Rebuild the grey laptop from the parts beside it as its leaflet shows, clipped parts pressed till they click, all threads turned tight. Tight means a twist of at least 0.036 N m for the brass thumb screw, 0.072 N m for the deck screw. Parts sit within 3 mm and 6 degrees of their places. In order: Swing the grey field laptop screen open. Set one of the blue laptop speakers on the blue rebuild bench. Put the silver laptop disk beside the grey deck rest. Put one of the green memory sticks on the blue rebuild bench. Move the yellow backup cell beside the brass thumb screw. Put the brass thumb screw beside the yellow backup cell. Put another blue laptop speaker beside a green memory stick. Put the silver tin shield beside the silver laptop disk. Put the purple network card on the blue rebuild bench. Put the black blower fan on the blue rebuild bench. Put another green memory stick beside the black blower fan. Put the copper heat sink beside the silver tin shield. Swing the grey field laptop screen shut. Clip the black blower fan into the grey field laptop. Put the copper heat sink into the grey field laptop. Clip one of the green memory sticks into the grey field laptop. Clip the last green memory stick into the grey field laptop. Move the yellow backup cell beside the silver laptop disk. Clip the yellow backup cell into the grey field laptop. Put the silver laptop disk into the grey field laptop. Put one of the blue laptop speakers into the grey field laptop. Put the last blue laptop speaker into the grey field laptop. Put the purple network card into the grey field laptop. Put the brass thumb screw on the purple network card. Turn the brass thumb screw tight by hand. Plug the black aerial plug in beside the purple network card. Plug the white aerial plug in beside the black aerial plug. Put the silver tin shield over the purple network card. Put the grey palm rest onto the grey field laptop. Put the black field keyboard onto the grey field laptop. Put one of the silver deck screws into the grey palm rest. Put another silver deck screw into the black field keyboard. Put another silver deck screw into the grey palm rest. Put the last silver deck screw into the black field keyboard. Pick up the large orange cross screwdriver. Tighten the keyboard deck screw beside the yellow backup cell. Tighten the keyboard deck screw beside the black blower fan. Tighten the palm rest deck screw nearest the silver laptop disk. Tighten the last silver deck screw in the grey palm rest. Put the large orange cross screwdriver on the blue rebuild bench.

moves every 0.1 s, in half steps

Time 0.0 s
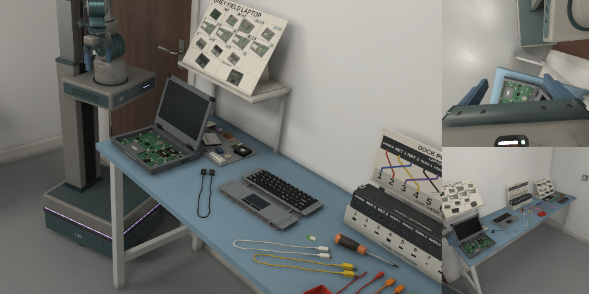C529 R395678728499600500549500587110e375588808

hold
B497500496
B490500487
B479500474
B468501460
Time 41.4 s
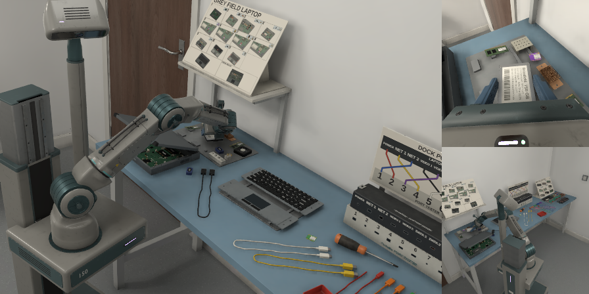C529 R515738713479564574596500527069e474666608

R520480383502494501500
R520490371500494500500
R520494367500492500500e498466430
R521494365499490502500
R520494367499486502500
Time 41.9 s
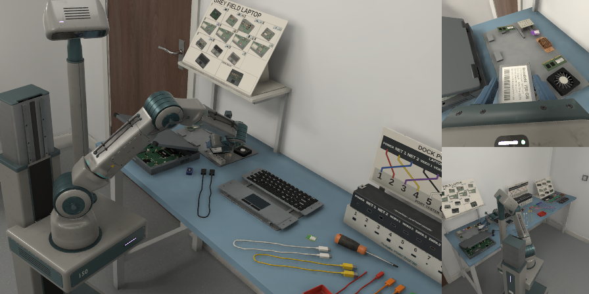C529 R521735679475564573594500533069e474656589

R519494364500486500500
R519494364500486500500
R519494364500484500500
R521492365500484500500
R521492365500486500500
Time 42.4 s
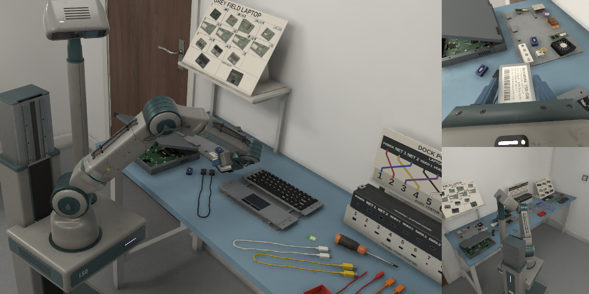C529 R526733643466564569589500545069e474654573

R521494365500486500500
R519496364500484500500
R522496363500484500500
R520494362500484500500
R519494364499486502500
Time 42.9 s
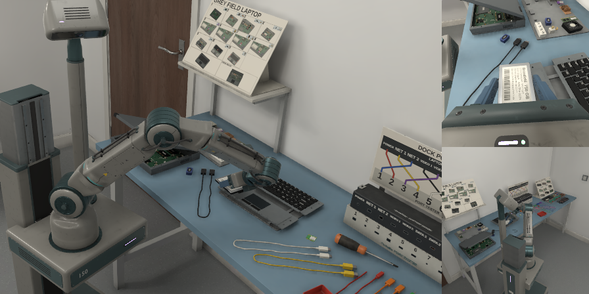C529 R531731608457564564583500556069e477657560

R519496368499486502500
R516506390500488500500
R513520416500490500500
R508536449
R506550478
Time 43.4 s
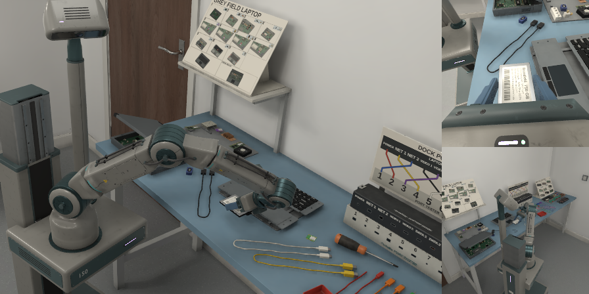C529 R535734582451563560577501563069e482665550

R501554494
R500552500
R500540500
R500530500
R500518500
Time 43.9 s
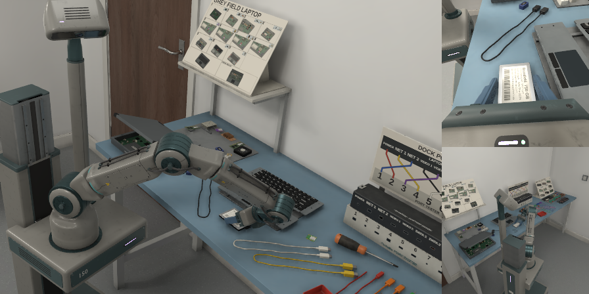C529 R535746581451563559577501564069e486670549

hold
R500502500
hold
hold
R500500500499500497508
R500500500499500497510
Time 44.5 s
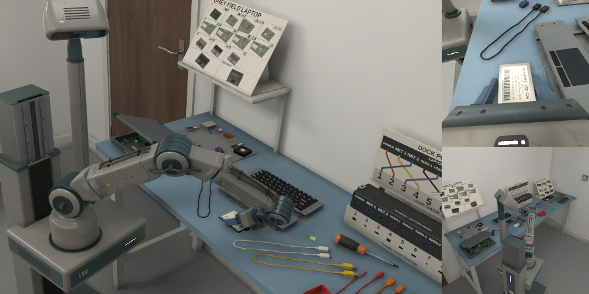C529 R535747581450563560577501564069e486670549

R500500500500500500508
R500500500500500500500
hold
R500498500
R501492498
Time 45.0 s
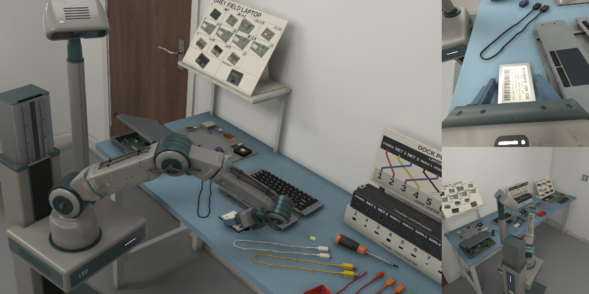C529 R535747581451563559577501564077e486670549

R500482500
R500462500
R498442503501498498500
R495434518502496492500
R490438538502494485463
